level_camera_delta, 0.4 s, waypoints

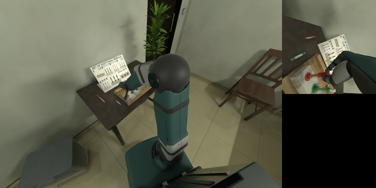R -126 573 552, 16 91 38, -81 -10 58, 2, tips 15 34 124, 16 57 125, 6 44 71. Base. Camera 728, 0 75 66, 100 0 0

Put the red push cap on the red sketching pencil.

R502496507500500500498t501509497i501490497m500500496 B500500500
